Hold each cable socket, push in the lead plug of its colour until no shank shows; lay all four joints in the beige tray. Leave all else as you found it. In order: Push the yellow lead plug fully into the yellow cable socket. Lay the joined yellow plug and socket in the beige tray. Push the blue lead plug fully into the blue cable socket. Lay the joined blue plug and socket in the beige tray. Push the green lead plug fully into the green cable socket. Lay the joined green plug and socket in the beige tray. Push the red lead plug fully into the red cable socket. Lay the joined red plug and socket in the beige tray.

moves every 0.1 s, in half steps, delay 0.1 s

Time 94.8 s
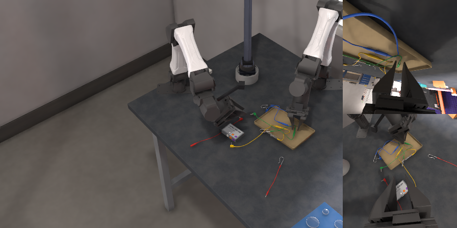C545 R540800551571571507523487404026 L587833552477582448595507469017

hold
hold
hold
hold
hold
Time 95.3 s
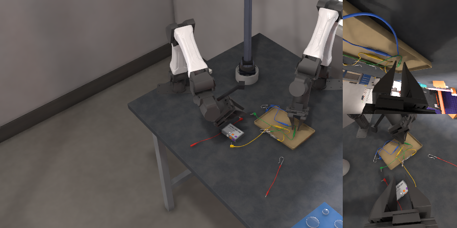C545 R540800551571571507523487404026 L587833552477582448595507469017

hold
hold
hold
hold
hold
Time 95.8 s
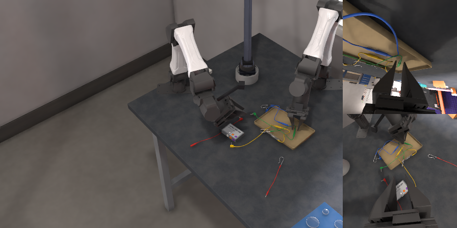C545 R540800551571571507523487404026 L587833552477582448595507469017

hold
hold
hold
hold
hold
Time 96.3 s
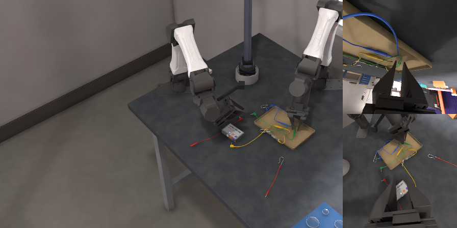C545 R540800551571570507523487404026 L587833552477582448595507469017

hold
hold
hold
hold
R482498498478482503500 L499474515505514493500
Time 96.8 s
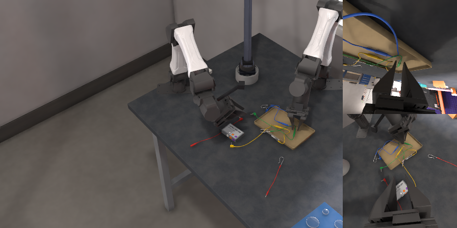C545 R540800551571570507523487404026 L587833552477582448595507469017

R461520490462466510500 L493444527510530484500
R440530485443450516500 L472428530511554474500
R422536474429438521500 L448418522509576467500
R411542469423428526500 L424428516506592464500
R406542471424420528500 L419456518508602460540
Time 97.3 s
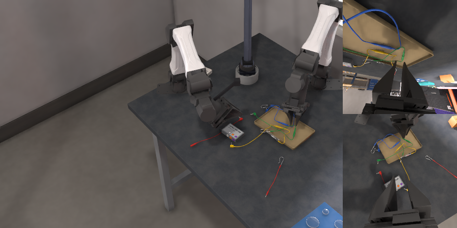C545 R533802549566575503542466415026 L581822553473584454586499449017

R406536471426416529500 L424490524512604453540
R407532469428412530500 L427506527514606450540
R406530471432410531500 L426502525512606453524
R406530471436408530500 L421496521511606457500
R407530469442406532500 L417492519510608459500
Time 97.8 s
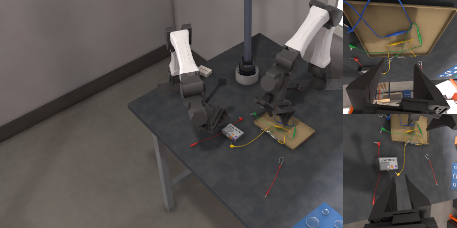C545 R520805543556583497574449456026 L566821555473592471547487413075

R408528467444404531500 L419492520510608459500
R408526467448402533500 L418496522512608460500
R408524467450402533500 L419498524514610460500
R410524468454400533500 L419498526516610461500
R410522466456398533500 L419498526516610461500
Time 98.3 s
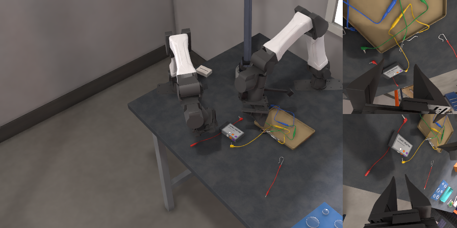C545 R508808538545589494589456510026 L550819556479597486493485401075

R411522464458396534500 L417498526517610464500
R412522462460396535500 L415500525516606467500
R412520462463394533500 L416510521516598472500
R412518460465394534500 L421522519515584476500
R413520463469392534500 L433536515513562481500
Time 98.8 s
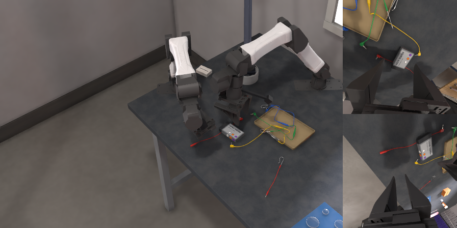C545 R496810533533594494576477560026 L532817557488599498444491418075

R413522465473392535500 L450546510
R413512463473392535500 L471544509
R415502459470390536500
R415500457470390536500 L495520509
R415500457474390537500
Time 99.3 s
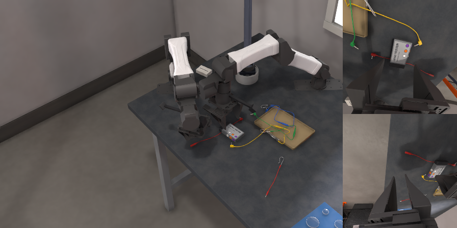C545 R485811527521598492537499593026 L526823557494600503431498427075

R417502460476390538500
R419496460478394537500
R424490463482402534500
R432488470486416529500
R444488478
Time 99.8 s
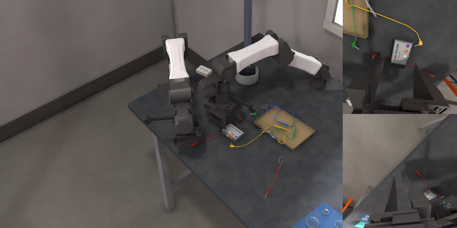C545 R473814523508599493487508599026 L526822557494600503431498428075

R457490489492460516500
R470490494
hold
hold
hold
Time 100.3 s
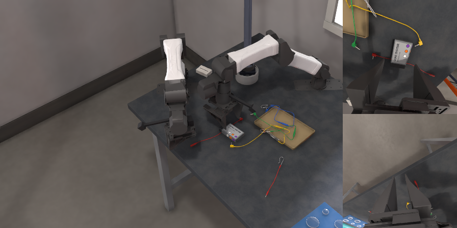C545 R469815521504600493470508595026 L526822557494600503431498428075

L487510495496506505500
L479514486490508511500
L478528484488508511500
L482540485488508511500
L484538486488506509500
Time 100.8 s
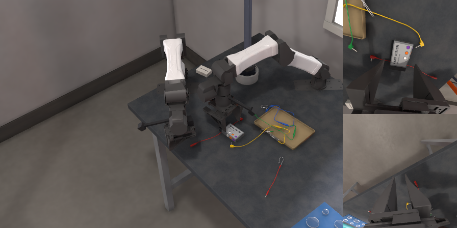C545 R469814521504600493470508595026 L526828557495600503430499429075

L485532488490506509500
L492530493492504506500
L499530497496504501500
L503520499
hold
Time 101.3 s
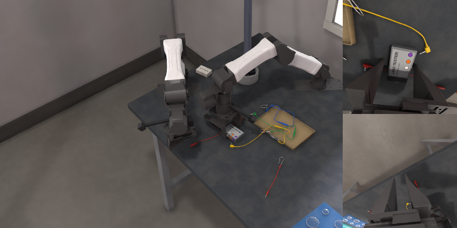C545 R469814521504600493470508595026 L526836556495600502429498430075

hold
hold
hold
L497500497497504501460
L497500497497504501460
L499500497497502501460
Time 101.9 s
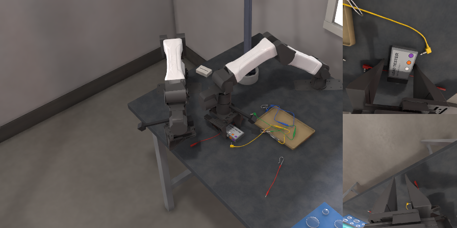C545 R469814521504600493470508595026 L526836556495600502429498430062

L496500499497502501460
L496500499497502501490
L496500499497502501490
L496500499497502501490
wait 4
R524492511491490501500 L508454503498502499500
R556500522487480500500 L521410507499502497500
R591510547485468499500 L544376513499500497500
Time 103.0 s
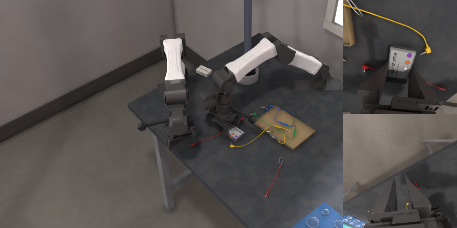C545 R469815521504600493469508595026 L527836556495600502429498430051

R618520567486460497500 L564352516497498501500
R630530576487456495500 L583354523492496510500
R620540574487458495500 L599376533491496514500
R587546565493466495500 L611418541
R559548550497476497500 L600458535497496503500
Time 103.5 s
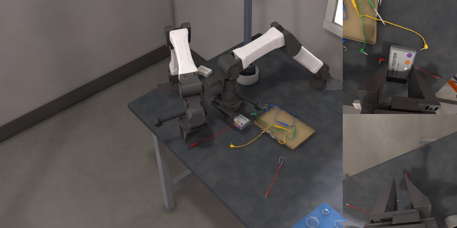C545 R487821535506600493451509586026 L537817561494600501429496429051

R534534529 L567486520
L534496506497498501500
hold
R508494494492496497500
R506494494494498498492
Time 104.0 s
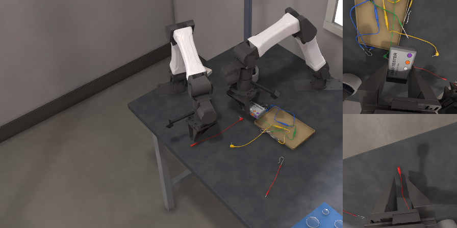C545 R492827541506600495444508583026 L547816565496600502430499428051

R502516494
R496538492499502502500
R493552491499504504500
R487560493
R486564497501506504500
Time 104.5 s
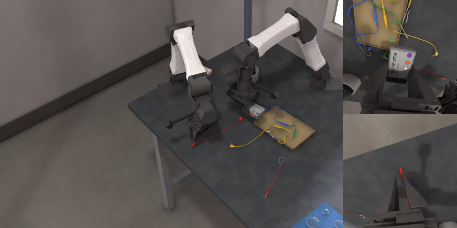C545 R492829540507600493445510583018 L547816565495600502430498428051

R485560501502506505500
R485550505502504505500
R485540505502504505500
R487532506
hold
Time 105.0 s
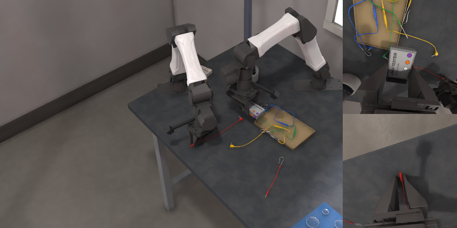C545 R491836540506600494445508583018 L547816565495600502430498428051

hold
R492522510505502504500
R495520513508500503482
hold
R495520513
hold
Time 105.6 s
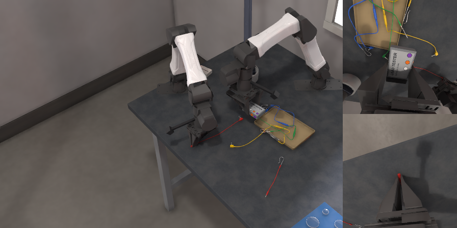C545 R491836540505600494445508583006 L547816565495600502430498428051

R495520513
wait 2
R495474515
R495430513506498500500 L498490493497500503500
R493390508504500499500 L482502491498502499500
R491356488498502499500 L460514488502504494500
R493346449489504496500 L430526477
R490358416483508494500 L403538468504506495500
R488382392481510493500 L396554463
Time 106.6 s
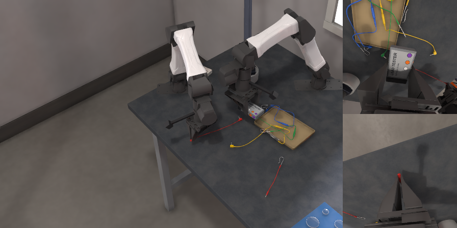C545 R491821537506600493446509584006 L542816563495600502430498429051

R487406376479512493500 L401558469503504497500
R488434379483510494500 L416554474500504500500
R489454392487508495500 L435548481499504502500
R492464414489506496500 L458534492499502502500
R494470434491504497500
